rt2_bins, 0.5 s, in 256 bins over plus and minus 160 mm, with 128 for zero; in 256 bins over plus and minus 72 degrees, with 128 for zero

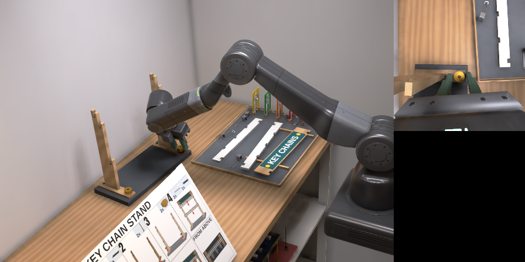R 746 -31 50, 0 -38 -93, -100 -3 1, 34. Base. Camera -242 1352 1107, 47 -72 -51, -86 -51 -8

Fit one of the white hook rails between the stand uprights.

0 87 104 150 144 128 126 157 128 128 128
